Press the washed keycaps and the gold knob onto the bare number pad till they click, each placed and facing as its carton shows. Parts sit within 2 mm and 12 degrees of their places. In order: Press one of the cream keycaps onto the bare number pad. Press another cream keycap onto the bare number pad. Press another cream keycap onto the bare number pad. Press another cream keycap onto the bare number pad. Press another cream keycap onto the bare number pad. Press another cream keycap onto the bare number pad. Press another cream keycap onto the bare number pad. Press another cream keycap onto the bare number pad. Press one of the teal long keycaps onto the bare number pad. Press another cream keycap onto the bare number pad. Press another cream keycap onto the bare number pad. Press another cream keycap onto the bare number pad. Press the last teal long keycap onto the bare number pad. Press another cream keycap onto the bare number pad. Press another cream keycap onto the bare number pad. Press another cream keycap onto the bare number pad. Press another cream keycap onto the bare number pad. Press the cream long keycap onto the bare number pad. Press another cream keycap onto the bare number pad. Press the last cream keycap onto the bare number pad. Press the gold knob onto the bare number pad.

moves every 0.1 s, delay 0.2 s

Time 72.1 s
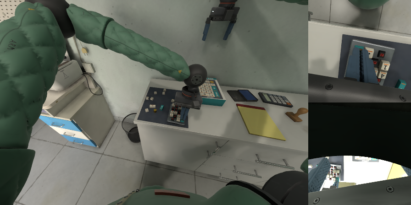C545 R581538409500600500599500511110e661502312 L536605328494598480403500526003e422507351

L499512499
L499513499
hold
hold
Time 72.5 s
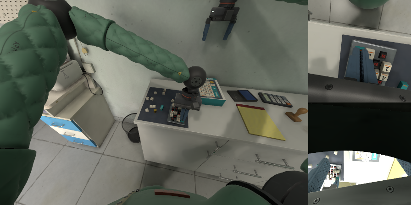C545 R581537409500600500599500511110e661502313 L536607328494598481404500526003e423508352

hold
L499502499
L499493500500499500518
L500488504500495499500
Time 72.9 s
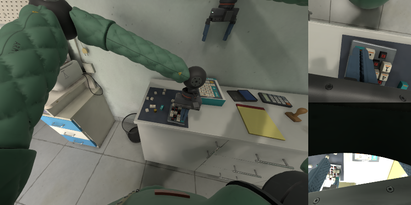C544 R582538410500600500599500511110e661503313 L536607328494598480404499526003e423508352

L502487510500490499500
L504491522500480500500e498495498
L507496533500470500500e499497499
L510498546500460500500
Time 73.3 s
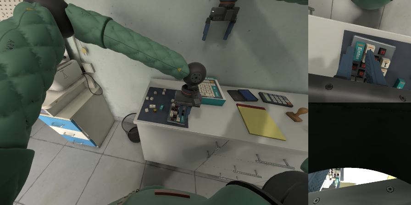C545 R581537409500600500599500511110e660502312 L537603331497598479401500516021e420505350

L511500552500455500500
L512499556501453500500
L511499554501454500500
L510501551501457500500
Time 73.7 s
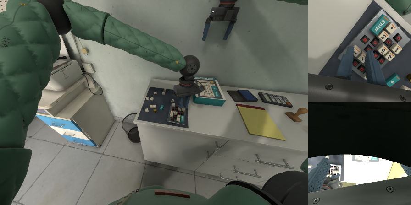C545 R581538409500600500599500511110e661502312 L540603348506598480405499468021e419503349

L508505543501464500500
L505509530501474500500
L503510520501483500500
L501507508501492499500
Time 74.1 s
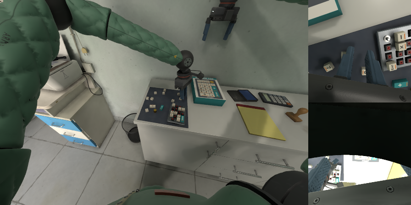C545 R581538409500600500599500511110e661502312 L545605368516598487440499420021e423500348

hold
L499499499500500500500
hold
hold
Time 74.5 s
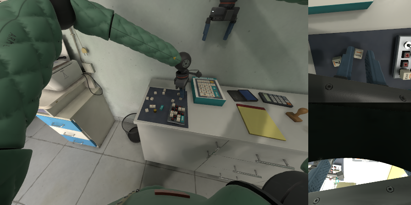C545 R581538409500600500599500511110e661502312 L546608374518598490453500412021e424500348

L500506499
L500512498
L499512498
L499507499
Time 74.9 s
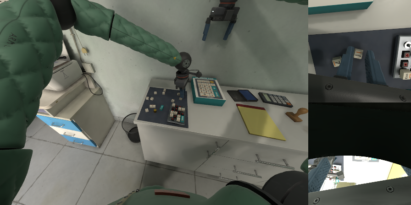C545 R581538409500600500599500511110e661502312 L546610374518598490453500412021e425501349

hold
L499500499500500500490
hold
hold
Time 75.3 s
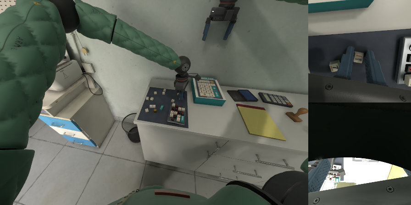C545 R581538409500600500599500511110e661502312 L546613374518598490453499412021e426502349

hold
L499498499
L499493499501500500495
L499485499501501500500
L498477496500505499500
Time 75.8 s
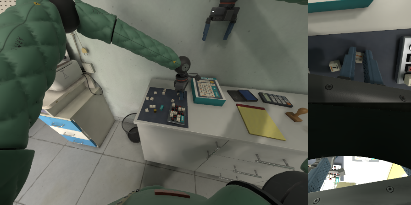C545 R581538409500600500599500511110e661502312 L546612374518598490453500412015e426502349

L495474491500511499500
L489479484500521500500
L484487477500530500500
L480495471499539500500
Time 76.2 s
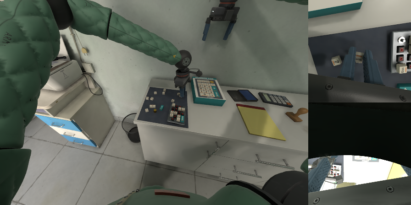C545 R581538409500600500599500511110e660502312 L544604372517598489444501417015e423500348

L478498467499545500500
L476499467500547500500
L476498467500547500500e491514503
L478499470500542500500
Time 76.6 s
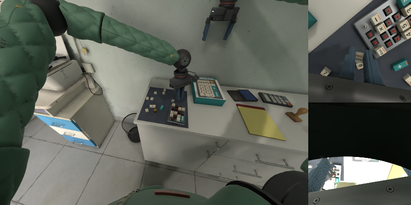C545 R581538409500600500599500511110e661502312 L537602360509598481408500461015e415505349

L481500475500537501500
L486501482500527501500
L491500489500517500500
L495500494500508500500
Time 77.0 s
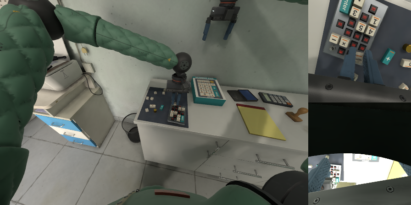C545 R582537409500600500599500511110e661502312 L528602349496598480402500519015e411508349

hold
hold
hold
L499505499
L499511499
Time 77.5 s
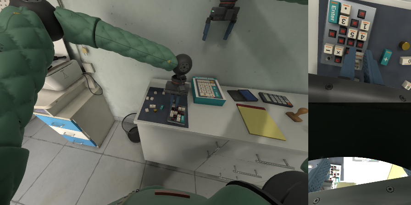C545 R582537409500600500599500511110e661502312 L527603347494598480404500527015e410508349

L499511499
L500505499
L500501499
L499500499500500500510
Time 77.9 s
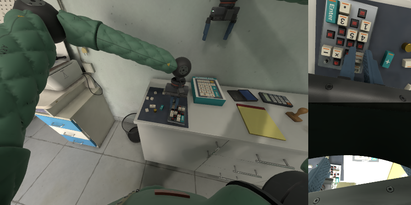C545 R582537409500600500599500511110e661502312 L527606347494598480404500526015e411511350

L499499499500500499505
hold
hold
hold
